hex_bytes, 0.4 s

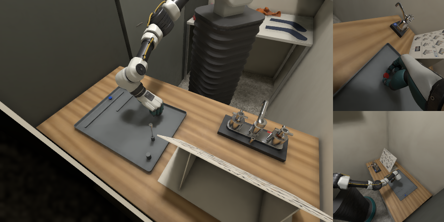R -75 569 473, 0 100 0, 93 0 -36, 7, tips 15 31 124, 16 60 126, 6 44 70, -10 41 62, -21 40 56. Base. Camera 589, -3 76 65, 100 4 0

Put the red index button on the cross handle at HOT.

7F9807627800800800FFF8008008008008008008018037D88018067DA7F88027E3800800800
